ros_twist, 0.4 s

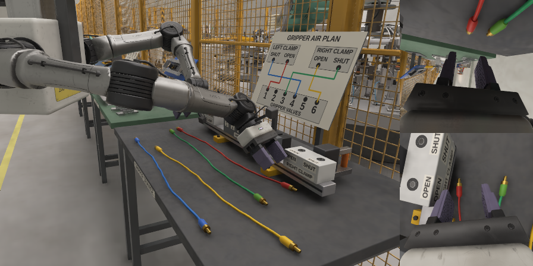R 735 -225 84, 56 -48 -68, -67 -74 -3, 51. L 425 261 83, -42 55 -72, -79 -61 -1, 37. Base. Camera 589 -998 409, -6 95 -31, 100 7 0

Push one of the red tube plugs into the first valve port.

right_twist: {linear: {x: 0.005, y: 0.004, z: -0.016}, angular: {x: 0.00, y: 0.00, z: 0.00}}
right_gripper: {position: 0.052}
left_twist: {linear: {x: 0.001, y: 0.002, z: -0.015}, angular: {x: -0.02, y: 0.01, z: -0.02}}
left_gripper: {position: 0.028}
cmd_vel: {linear: {x: 0.000, y: 0.000}, angular: {z: 0.000}}
